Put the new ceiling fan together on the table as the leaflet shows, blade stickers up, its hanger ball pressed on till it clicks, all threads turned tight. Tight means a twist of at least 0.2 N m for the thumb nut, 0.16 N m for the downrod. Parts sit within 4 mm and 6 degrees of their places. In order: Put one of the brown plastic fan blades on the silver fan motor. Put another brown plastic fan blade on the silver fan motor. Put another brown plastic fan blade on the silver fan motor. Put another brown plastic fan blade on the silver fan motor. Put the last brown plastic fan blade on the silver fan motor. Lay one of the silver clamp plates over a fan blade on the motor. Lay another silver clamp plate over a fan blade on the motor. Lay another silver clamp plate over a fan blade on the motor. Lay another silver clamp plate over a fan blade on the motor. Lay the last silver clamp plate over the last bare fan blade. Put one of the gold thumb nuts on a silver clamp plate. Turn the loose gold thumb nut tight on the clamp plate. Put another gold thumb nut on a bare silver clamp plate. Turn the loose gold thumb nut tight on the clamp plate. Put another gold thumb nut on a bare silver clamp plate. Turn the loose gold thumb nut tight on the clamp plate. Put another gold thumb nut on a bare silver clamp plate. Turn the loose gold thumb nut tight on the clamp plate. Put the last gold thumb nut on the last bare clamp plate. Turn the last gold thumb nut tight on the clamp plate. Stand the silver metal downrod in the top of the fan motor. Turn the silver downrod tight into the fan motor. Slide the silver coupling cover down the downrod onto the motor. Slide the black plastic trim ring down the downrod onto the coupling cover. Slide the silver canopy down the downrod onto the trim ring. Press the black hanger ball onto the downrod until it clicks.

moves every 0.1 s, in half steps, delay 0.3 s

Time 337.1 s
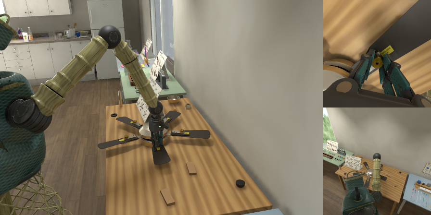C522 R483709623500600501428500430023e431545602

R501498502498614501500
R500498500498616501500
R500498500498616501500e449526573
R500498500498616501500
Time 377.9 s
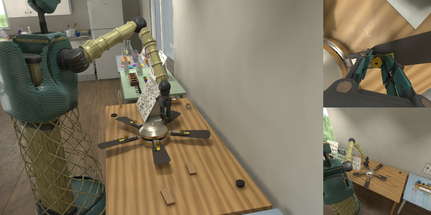C522 R497708715500600500576500565035e455548763

R498498501500398500500e515482468
R498500501500396500500
R500498500500396500500
R499498498500392500500e520480456
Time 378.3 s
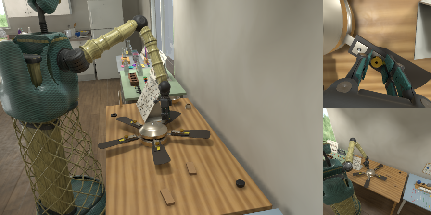C522 R497708715500600500509500600035e457545758

R499498503500390500500
R498500501499388498500e527474433
R500498500499388498500
R499498498500390500479
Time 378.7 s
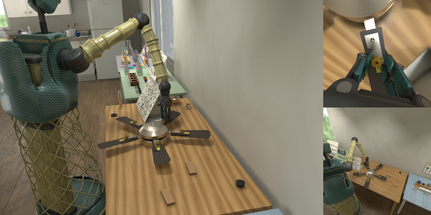C522 R497708715500600500435500576035e461540750

R500498500500426500500
hold
R499500503500496500500
R499500503500506500500
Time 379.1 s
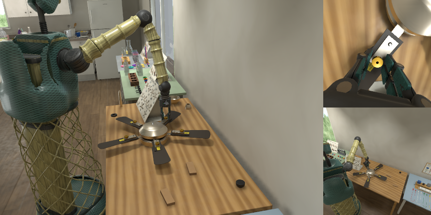C522 R497708715500600500400500505028e466535736

R498500501500546500500e493506523
R498500501500592500500
R499500503500612500500
R499500503501614502500e471528574
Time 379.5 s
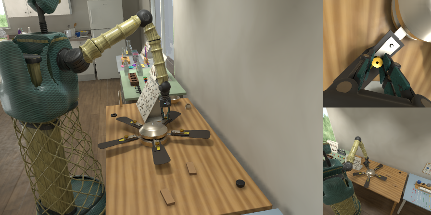C522 R497708715500600500400500505024e467535734

R499500503501612502500
R498500501501610502500e478528555
R498500501501608502500
R496500501502604499500
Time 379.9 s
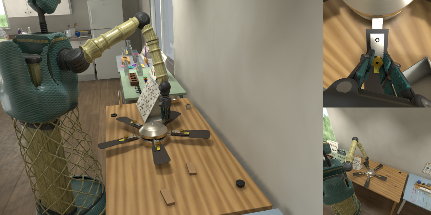C522 R497708715500600500435500576023e462539747

R497500503502602499500e488516527
R497500503501602502500
R497500503503604501500e491516519
R497500503503602501500
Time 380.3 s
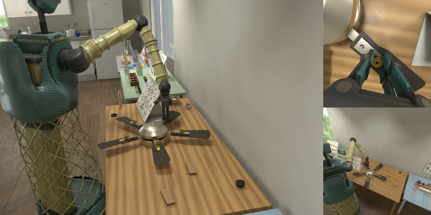C522 R497708715501600500509500600023e458544757

R497500503501604502500e492510515
R497500503500604500500
R497500503502602499500
R497500505503602501500
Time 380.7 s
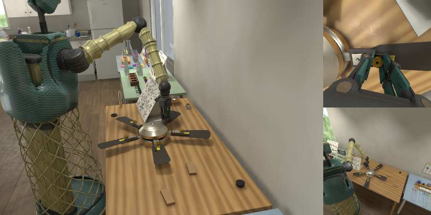C522 R497708715500600500576500565023e455548763

R497500505501604502500
R499500504501604502500e496506508
R499500504503602501500
R499500503502602499500
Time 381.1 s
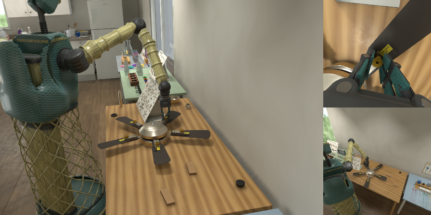C522 R497708715500600500600500494023e454550766

R499500504503602501500
R499500504501604502500e501506502
R499500504500602500500
R499500503502602499500
